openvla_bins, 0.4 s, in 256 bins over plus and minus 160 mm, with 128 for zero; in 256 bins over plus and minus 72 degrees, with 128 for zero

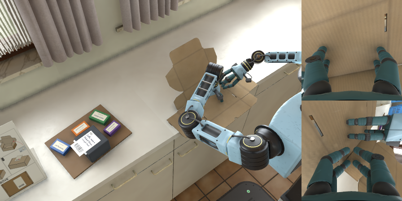R 387 -89 1469, -75 60 27, -57 -38 -73, 7, tips 18 -11 131, 19 12 131, -19 9 130, -19 -11 131. L 305 6 1433, 5 65 76, -93 32 -21, 112, tips 19 66 131, 19 -66 131, -19 -66 130, -19 66 130. Base. Camera 1119, -5 -65 -76

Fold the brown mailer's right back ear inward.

169 103 144 128 128 128 13 128 128 128 128 128 128 128 128 128 128 128 128 128 128 128 128 128 128 231 128 128 128 128 128 128 128 128 128 128 128 128 128 128 128
